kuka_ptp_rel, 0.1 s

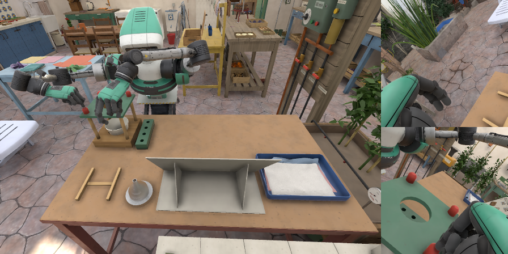R joints 111 66 -77 85 147 -98 -64, 458 -252 259, -14 28 -95, -15 94 30, 0, tips 21 44 80, 17 48 125, 6 44 75, -10 40 66, -22 38 59. L joints 140 21 -106 74 104 -52 26, 650 -20 326, 18 -12 -98, -84 49 -22, 43, tips 15 -18 124, 24 -76 126, 6 -76 126, -10 -40 66, -22 -40 59. Torso joints 163. Base. Camera 1163 283 696, -77 -3 -63, -2 100 -3

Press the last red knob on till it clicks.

R: PTP_REL {A1 -0.09, A2 0.08, A3 0.00, A4 0.05, A5 -0.02, A6 0.02, A7 -0.10}
L: GRIP(42.3)
